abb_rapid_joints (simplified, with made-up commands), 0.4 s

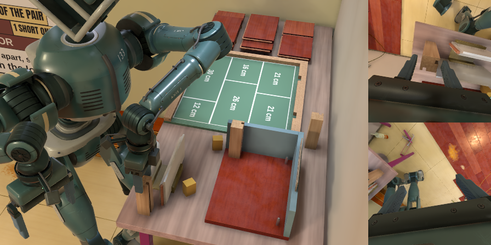R joints 139 79 -114 116 -71 108 -142, 342 -370 240, 0 0 -100, 0 -100 0, 110. L joints 113 -3 -105 95 112 -73 -63, 346 -96 125, 0 0 -100, -42 91 0, 53. Torso joints 341. Base. Camera 958 -643 1012, -50 58 -65, 76 65 0
T_ROB_R: MoveAbsJ [138.7,78.9,-113.6,115.9,-71.0,108.0,-141.9], v10, fine, tool0;
T_ROB_R: g_MoveTo 110.0;
T_ROB_L: MoveAbsJ [112.8,-2.8,-104.7,95.2,112.3,-73.3,-63.1], v10, fine, tool0;
T_ROB_L: g_MoveTo 53.2;
Set_torso [341.4];
Set_base [0.0,0.0,0.0];

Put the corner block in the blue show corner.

T_ROB_L: MoveAbsJ [112.5,-2.9,-104.9,95.3,111.9,-73.0,-62.9], v10, fine, tool0;
T_ROB_L: g_MoveTo 13.2;
